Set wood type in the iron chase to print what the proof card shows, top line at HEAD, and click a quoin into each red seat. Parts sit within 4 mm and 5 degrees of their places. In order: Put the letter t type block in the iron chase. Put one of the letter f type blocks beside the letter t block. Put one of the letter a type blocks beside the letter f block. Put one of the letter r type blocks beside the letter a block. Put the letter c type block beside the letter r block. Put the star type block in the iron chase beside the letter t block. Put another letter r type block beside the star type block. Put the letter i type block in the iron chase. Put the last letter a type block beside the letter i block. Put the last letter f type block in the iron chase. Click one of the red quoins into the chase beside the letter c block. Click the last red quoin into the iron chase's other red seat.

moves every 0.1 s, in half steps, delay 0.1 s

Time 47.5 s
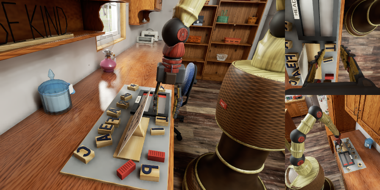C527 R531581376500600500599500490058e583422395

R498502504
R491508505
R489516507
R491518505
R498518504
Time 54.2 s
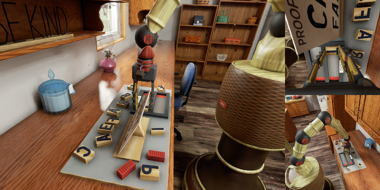C527 R510588397500600500402500518049e570432407

R504498500498500500510
R504498500498500500507
hold
hold
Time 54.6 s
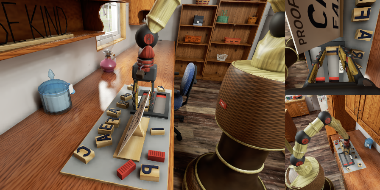C527 R510588397500600500402500518051e570432407

hold
hold
hold
R502496502
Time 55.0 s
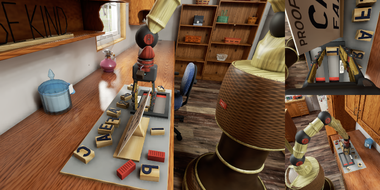C527 R510588397500600500402500518056e570433407

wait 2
R500478502
R494460503500500500508
R463448509
R433454510
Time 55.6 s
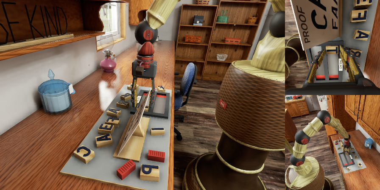C527 R509583397500600500402500518056e571430407

R402466499500498500500
R394480478
R405488447
R425494419500498502500
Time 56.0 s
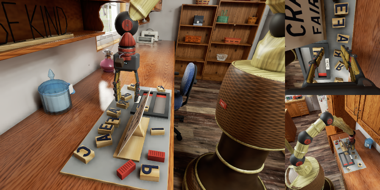C527 R487578394501600500401501517064e564437406

R455498399
R480504400500498502500
R497510425
R502516458
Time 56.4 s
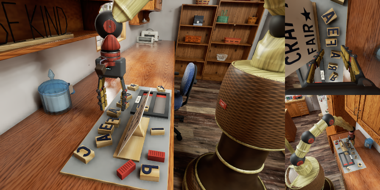C527 R481579375500600501401500516064e561444396

R503510486
R502502498
hold
hold
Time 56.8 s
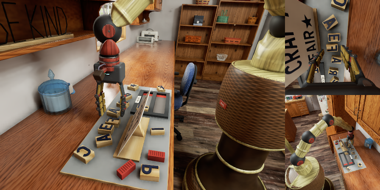C527 R481581373500600500401500516064e560446395

hold
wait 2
R504512500
R504528498
R504538498
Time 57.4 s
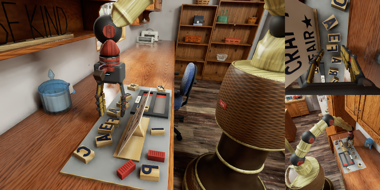C527 R481583372500600500401500516064e560447394

R502534500
R502518502
hold
R502496502
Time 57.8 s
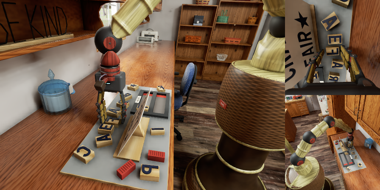C527 R481589372500600500401500516064e558450394

R502496502500500500474
hold
hold
hold
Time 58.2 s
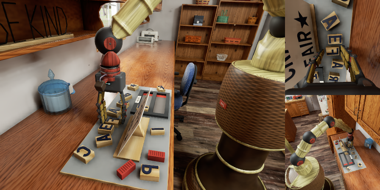C527 R481589372500600500401500516064e558451394

hold
hold
hold
hold
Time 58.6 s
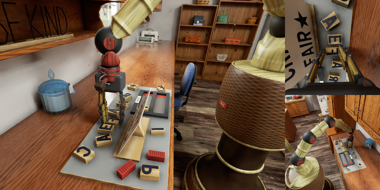C527 R481589372500600500401500516049e558451394

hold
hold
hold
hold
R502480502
